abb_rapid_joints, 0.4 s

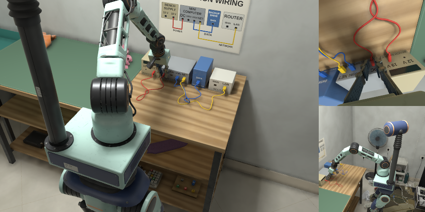R joints -23 57 -23 88 45 18 -27, 698 69 57, 42 -1 -91, 0 100 -1, 21. Torso joints 407. Base. Camera -594 -387 917, 74 27 -62, 36 -93 2
MoveAbsJ [-23.2,56.8,-23.2,87.7,45.3,17.9,-26.8], vmax, fine, tool0;
g_MoveTo 20.5;
Set_torso [406.6];
Set_base [0.0,0.0,0.0];

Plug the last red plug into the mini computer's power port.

MoveAbsJ [-25.3,52.6,-24.9,91.7,44.4,18.5,-25.7], vmax, fine, tool0;
g_MoveTo 20.6;
